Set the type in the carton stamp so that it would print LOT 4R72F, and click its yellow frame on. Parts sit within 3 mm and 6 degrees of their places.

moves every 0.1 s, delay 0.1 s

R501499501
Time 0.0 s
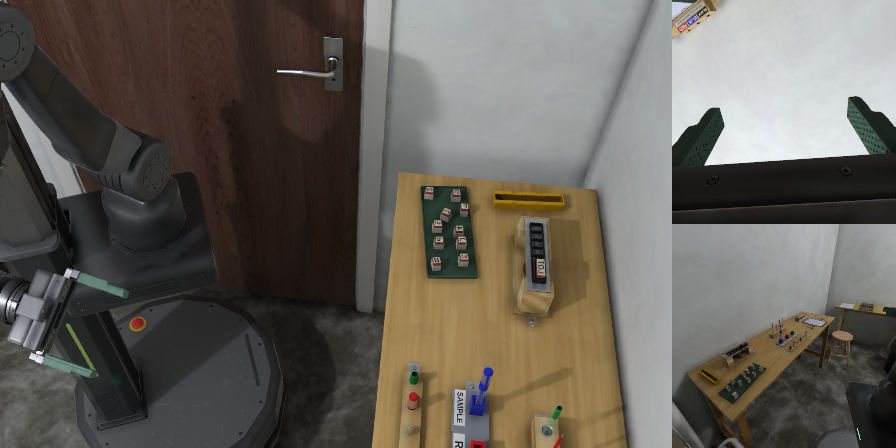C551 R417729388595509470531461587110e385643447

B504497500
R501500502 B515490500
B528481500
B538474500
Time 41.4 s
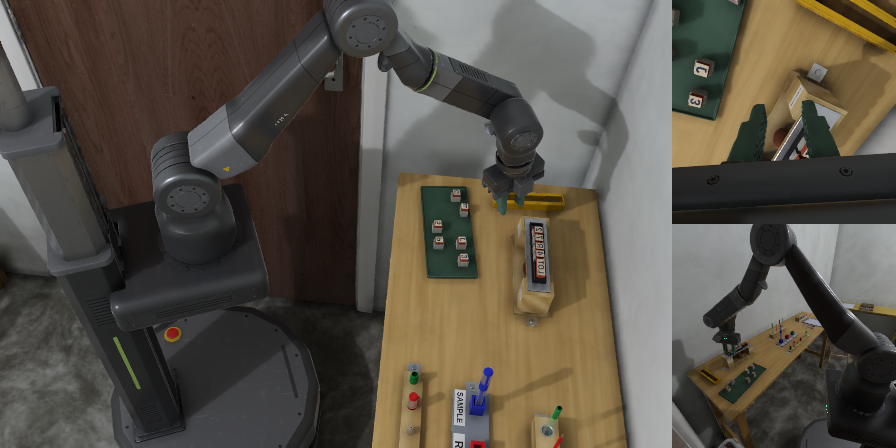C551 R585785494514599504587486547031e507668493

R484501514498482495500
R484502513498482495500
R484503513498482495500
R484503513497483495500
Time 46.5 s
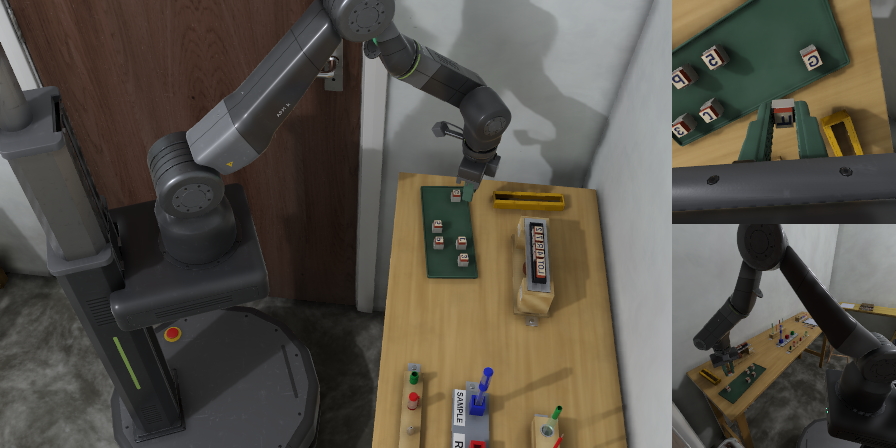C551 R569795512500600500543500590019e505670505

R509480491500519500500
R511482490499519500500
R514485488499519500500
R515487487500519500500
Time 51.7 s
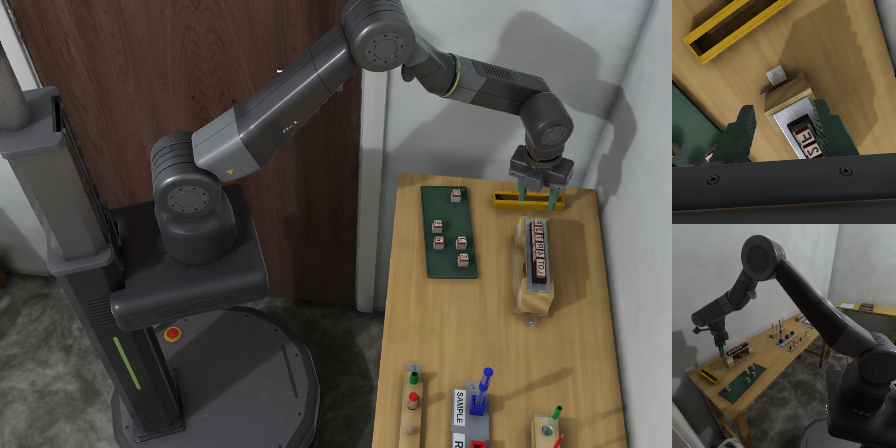C551 R600785499515599504582490444051e513676496

R499501517505518494500
R499503517505518494500
R500504518506518495500
R500505517507517495500
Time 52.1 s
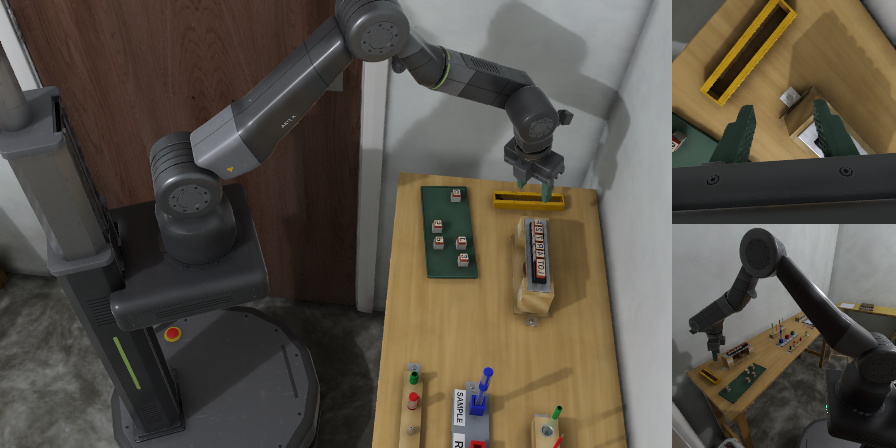C551 R600786507524597506563489424051e511675500

R499506516507517495500
R499507515507517495500
R499509514507517496500
R500511513508517496500
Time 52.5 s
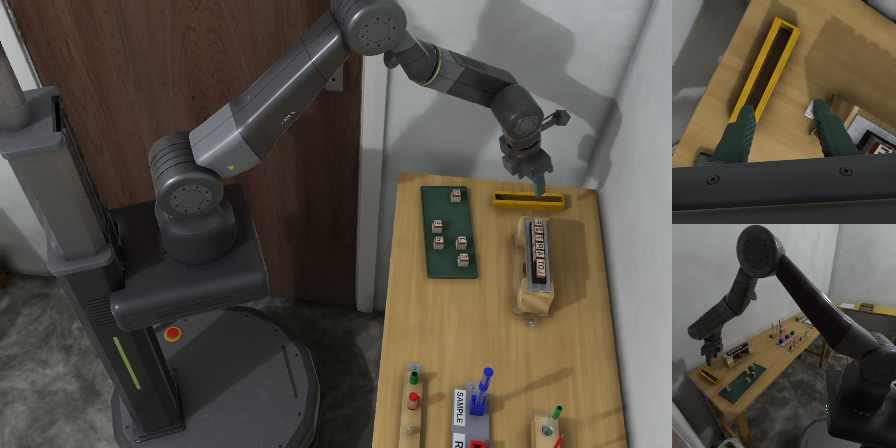C551 R600790514533594509541494409051e510675503

R500513511508517495500
R499514508508517495500
R499515507509516496500
R499516505509515496500
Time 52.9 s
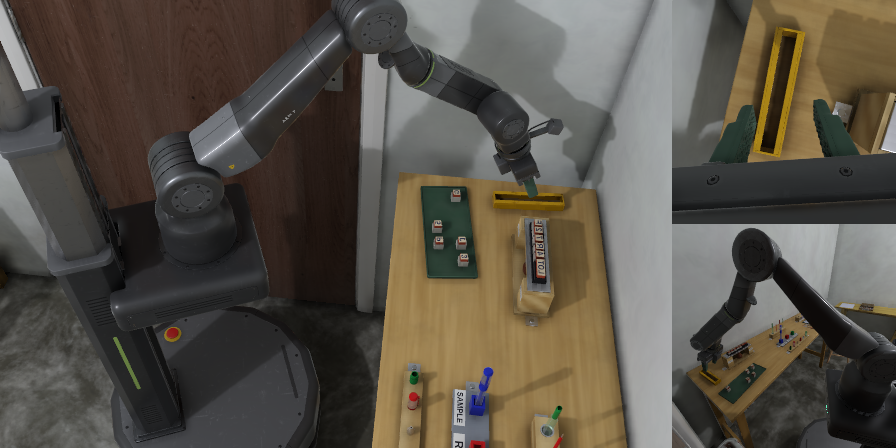C551 R600796518541591510517504401051e511677506

R499517503509515496500
R498513501507511497500
R499505500
hold
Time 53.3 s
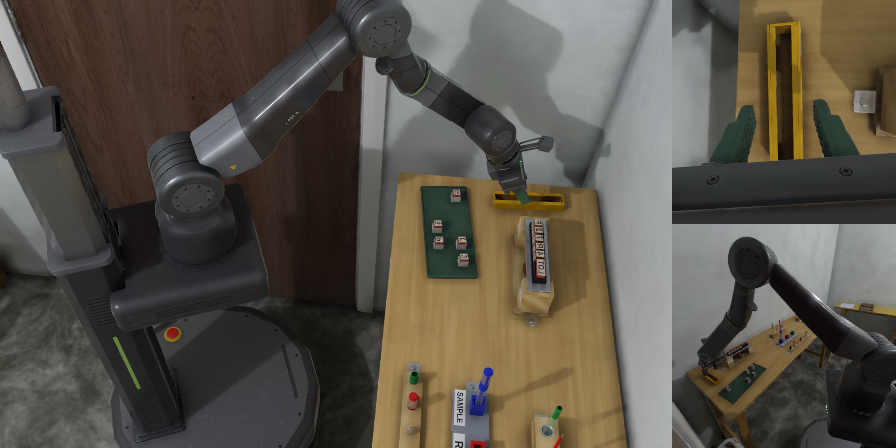C551 R600802520547587512499514401051e513680507

R500499500500500500500
hold
R501501500499500504500
R505504500497500511500
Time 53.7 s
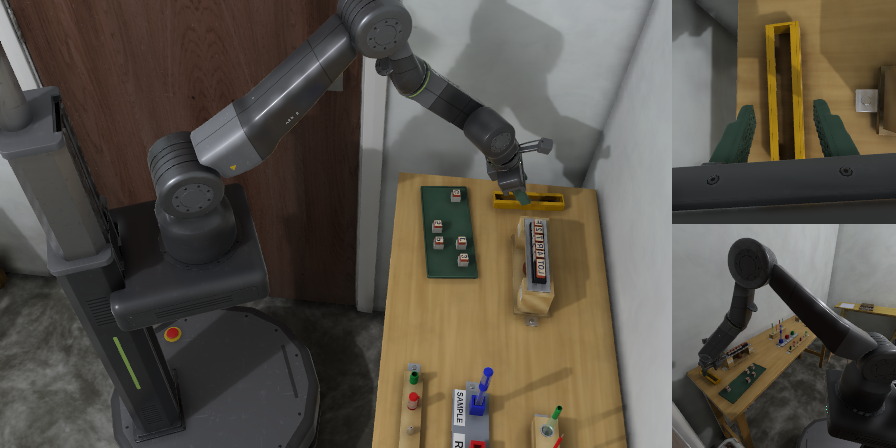C551 R600802520547588512499514401051e513681507

R507506501496500517500
R507507502495500519500
R505508502495500519500
R504509501496500518500
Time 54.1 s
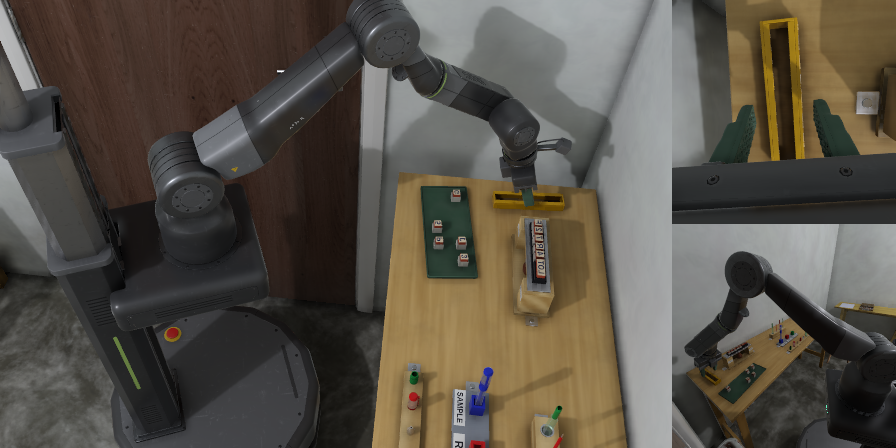C551 R603804520528596507496508400051e517687508

R502509500496500517500
R500510500496500514500
R499511500498500509500
R499511500
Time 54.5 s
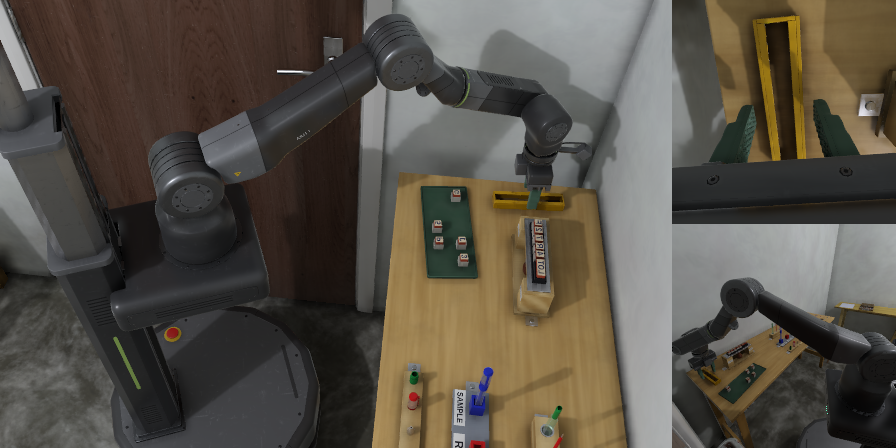C551 R605809521502600500495500400051e525704510

R499508499500500501460
R499505499500500500460
R499502500500500500460
R499500500500500500462
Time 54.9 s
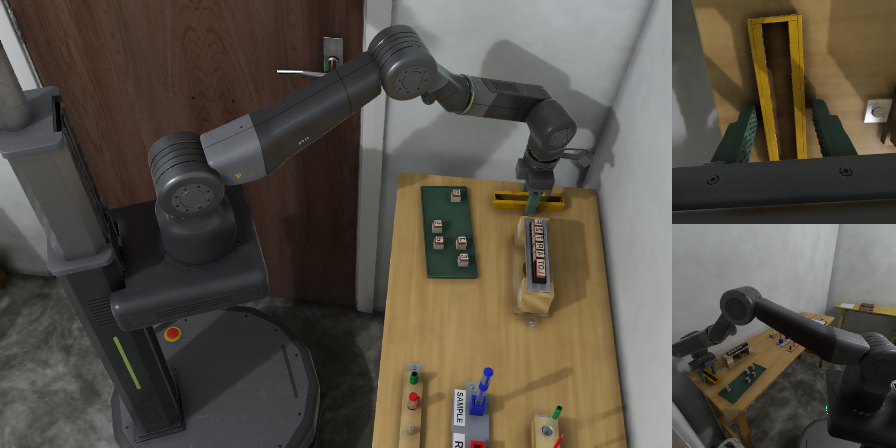C551 R605813521500600500495500400038e526706510

hold
hold
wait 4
R499489499500496500500
R499478499500490500500
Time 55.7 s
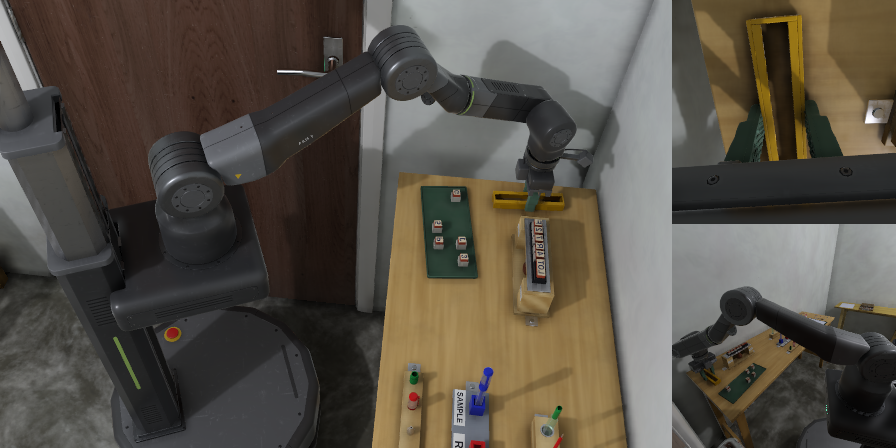C551 R605812521500600500497500400034e526705510

R499470498500485500500
R499470496500482500500
R498471492500481500500
R498472489500481500500
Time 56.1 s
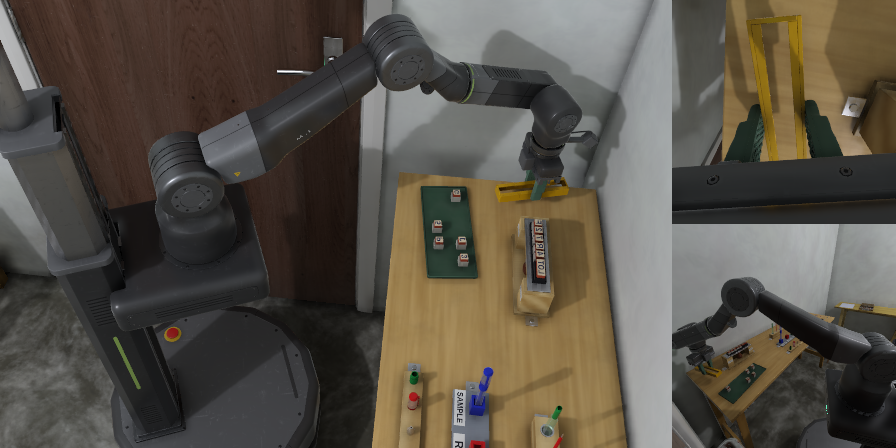C551 R605799519500600500522500403034e523697508

R497474485500481500500
R497476482500480500500
R496479479500480500500
R495482476500481500500
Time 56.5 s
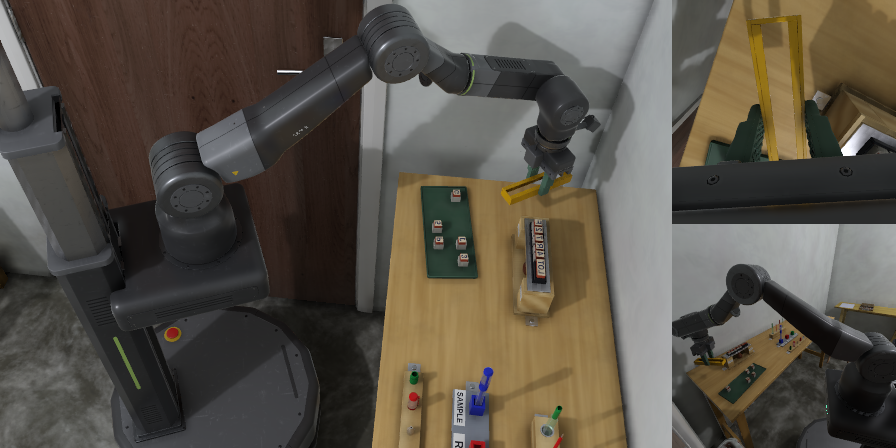C551 R604790513500600500547500412034e521691505

R495486474500481500500
R495489473500481500500
R496492472500481500500
R495495471500480500500
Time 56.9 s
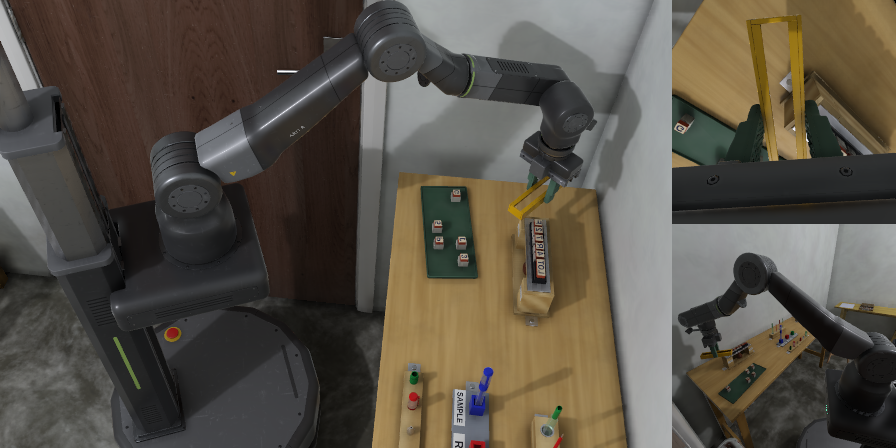C551 R602785500500600500572500431034e519684497

R495497470499480500500
R494498471499481500500
R495498471500481500500
R495499471500480500500
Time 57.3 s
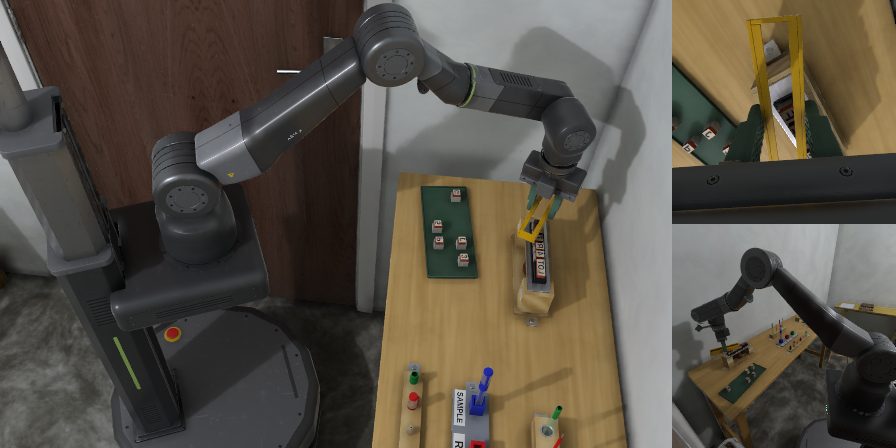C551 R600784489500600500587500451034e519682492

R495499470500480500500
R495499472500481500500
R495502475500483500500
R496505479500486500500
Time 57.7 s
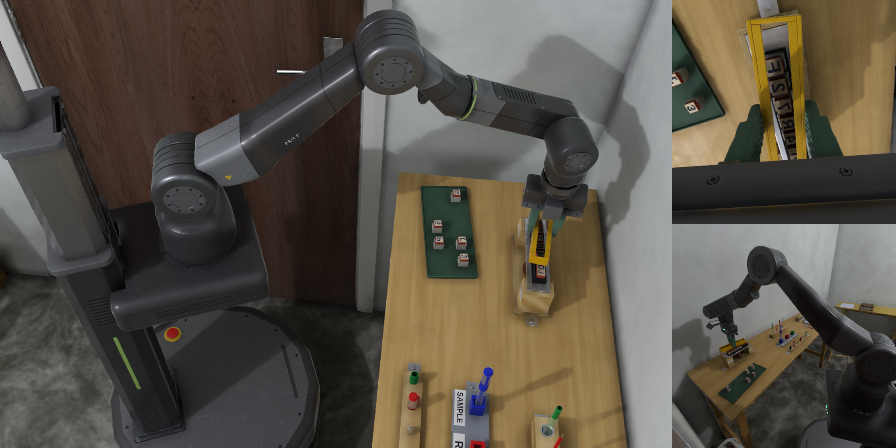C551 R599784475500600500598500481034e518680484

R497503488500492500500
R498500496
hold
hold
hold
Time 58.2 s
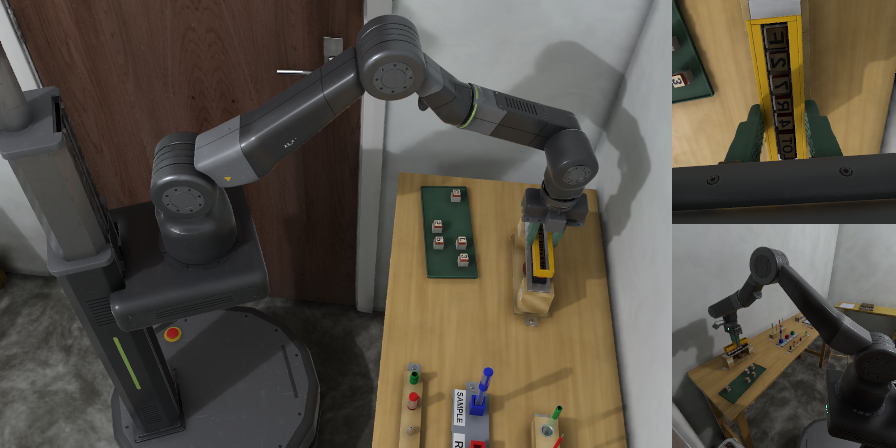C551 R598785472499600500599500488034e519681483

hold
hold
R498499501
hold
R499499501
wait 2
R499503500
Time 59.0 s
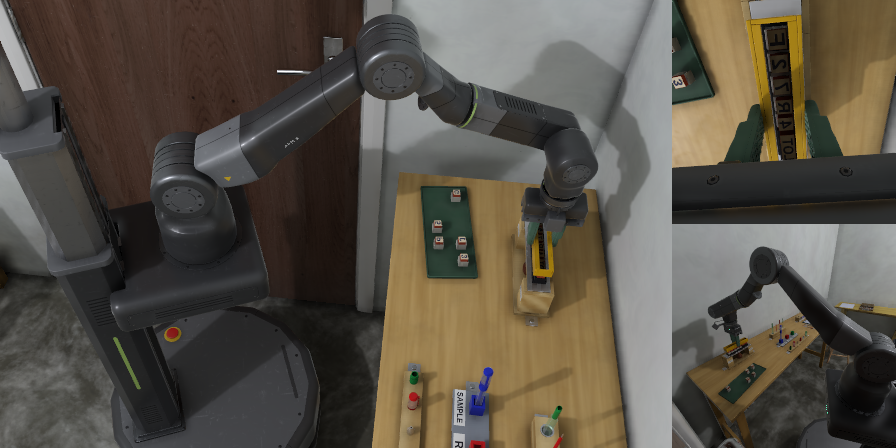C551 R598785472499600500599501488034e519681483

R499506500
R499509500
R499509501500499499500
R499508501
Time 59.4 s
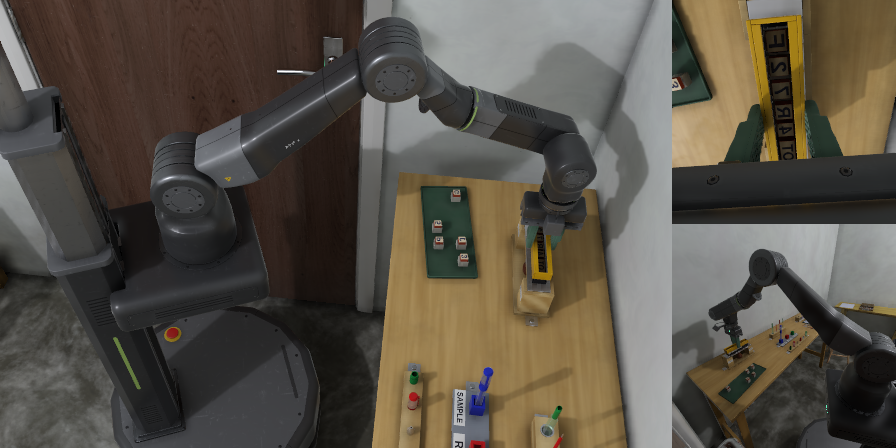C551 R598789472499600500599501488034e519682483

R499506500
R499506500
R499506500
R499505501
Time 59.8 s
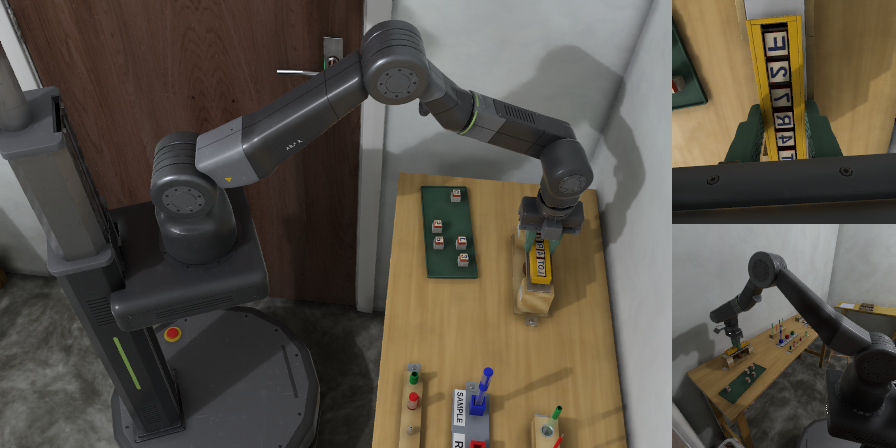C551 R598792472500600500599500489034e520683483

R499503500
R499501500
R499501500
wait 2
R498504500
R498507500
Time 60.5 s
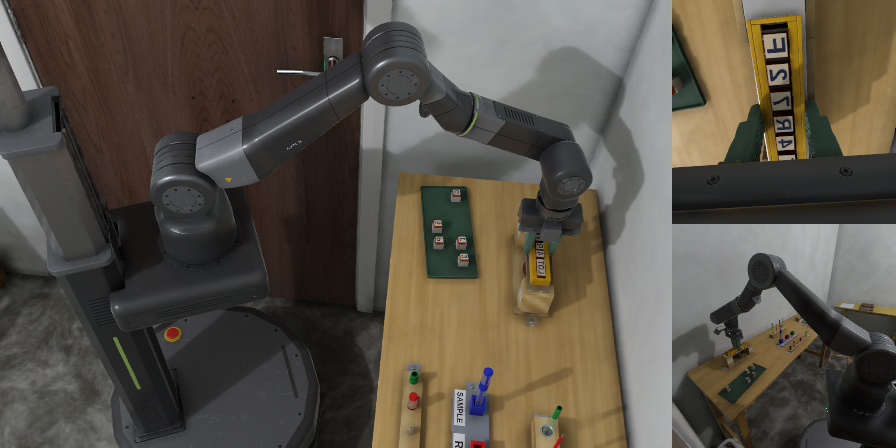C551 R598793472500600500599500489034e521684483

R498510500
R498513500
R498515500
R498517500
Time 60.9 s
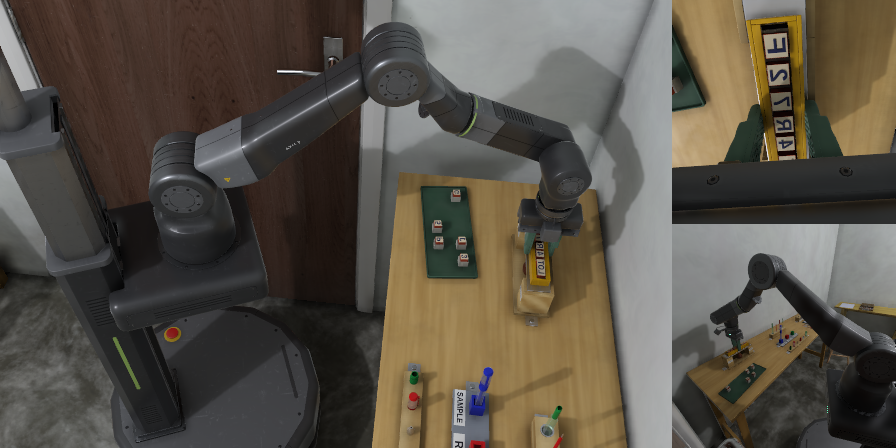C551 R598793472500600500599500489034e521685483

hold
hold
R499512500
R498507500
R498503500
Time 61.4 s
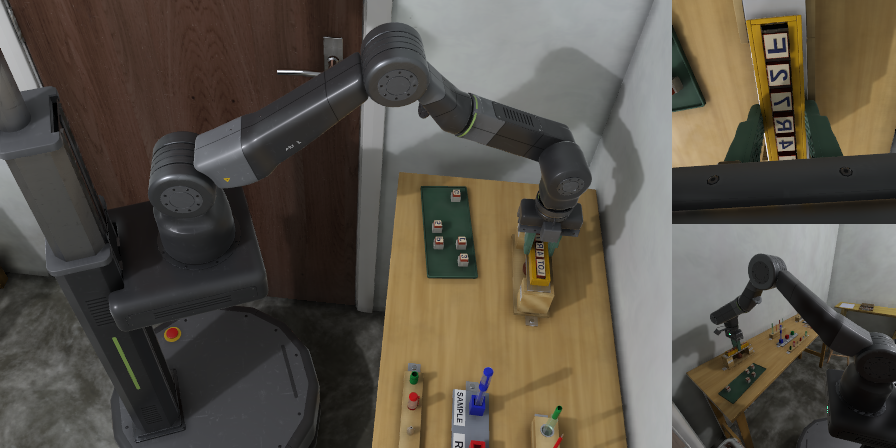C551 R598793472500600500599500489034e521685483

R499499500
R499497500
R499496500
R498495500
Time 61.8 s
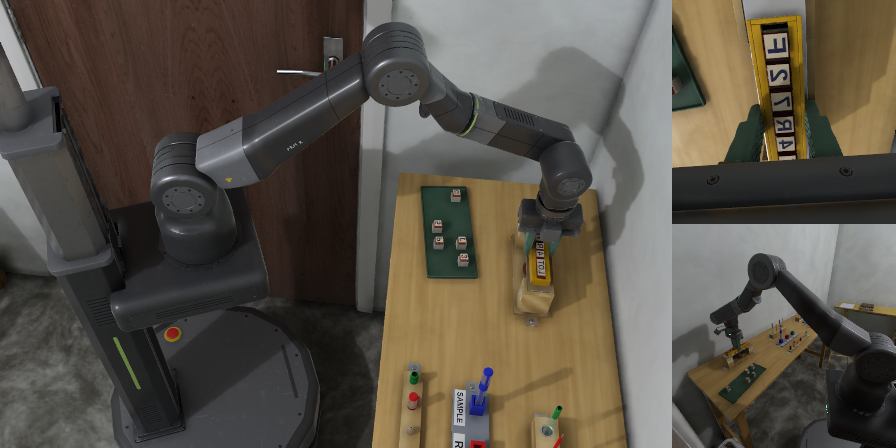C551 R598793472500600500599500489034e521684483

hold
hold
hold
R499500500
R499501500
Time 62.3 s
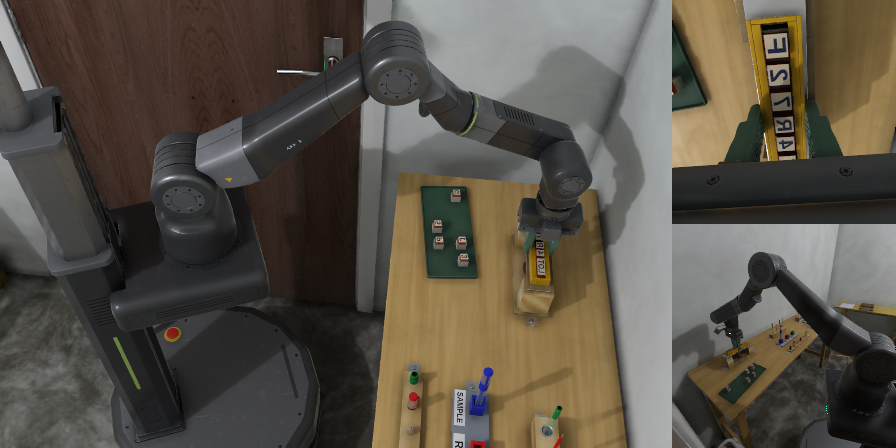C551 R598793472500600500599500489034e521684483

R499501500
R499501500500500500516
hold
hold
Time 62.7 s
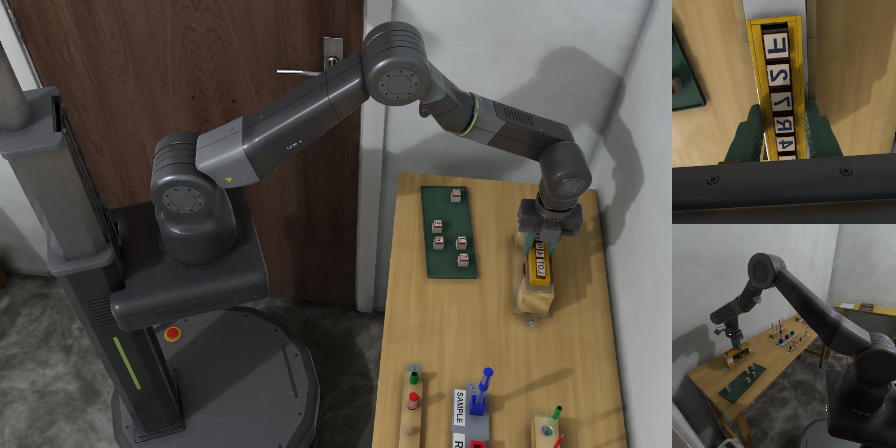C551 R598793472500600500599500489034e521684483

hold
hold
hold
R499497501
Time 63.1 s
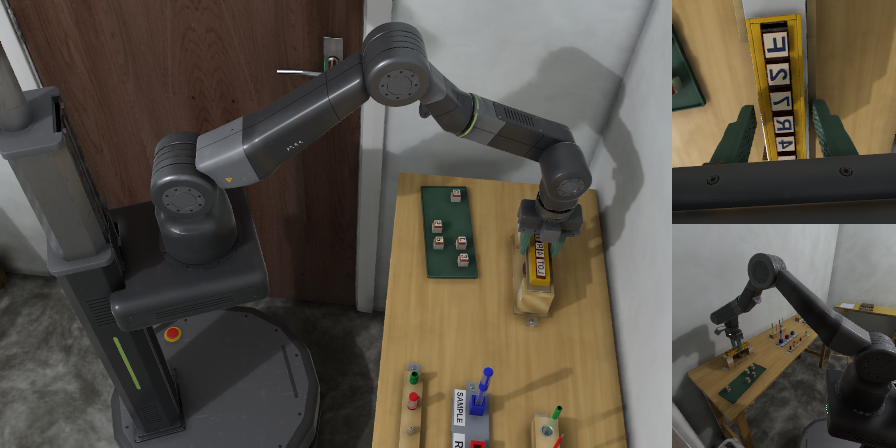C551 R598793472500600500599500489050e521684483

R499487501
R498474500500500499519
R493462500500500493500
R486456501500500486511
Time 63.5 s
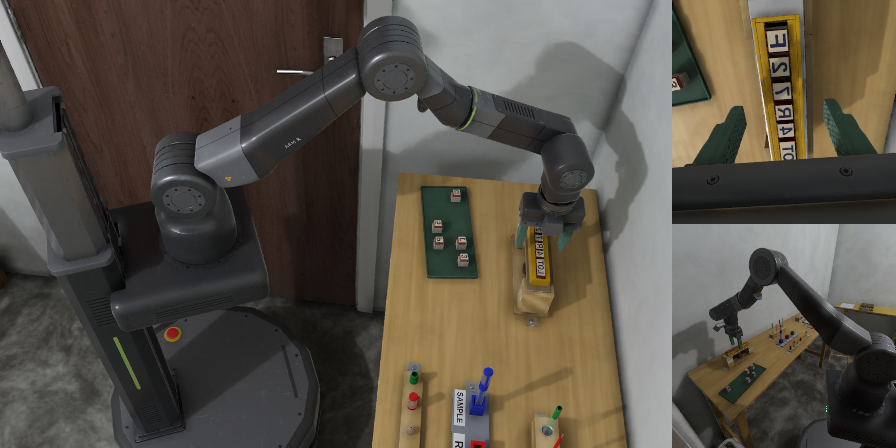C551 R597784472504600500599496489069e516677483

R473460502500500482500
R461471502500500482500
R454484502499500483500
R454494502499500484500
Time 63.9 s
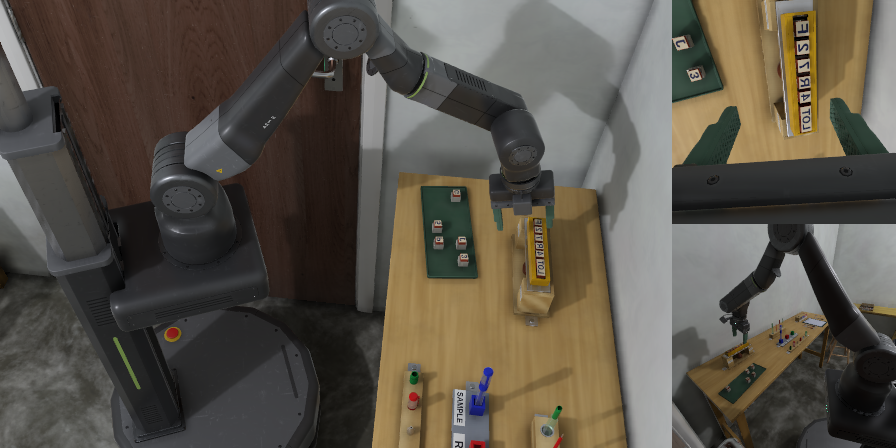C551 R583771472530595500595470489079e495656482

R462501502500500487500
R472503502500500490500
R485503501500500495500
hold
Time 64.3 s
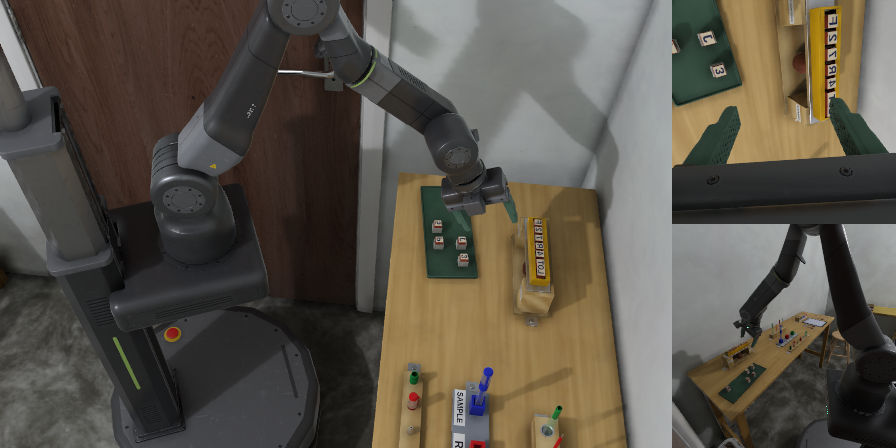C551 R571772473544590500589457489079e486650483

hold
hold
hold
hold
